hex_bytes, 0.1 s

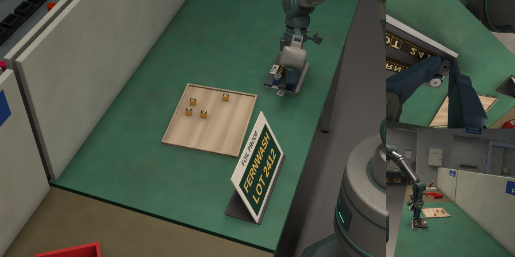R 280 1176 1405, -3 97 -24, -12 -24 -96, 22. Base. Camera 1225, -2 70 71, 100 3 0

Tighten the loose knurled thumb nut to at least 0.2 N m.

7E47F87FF7FE771A7CDCE800800800
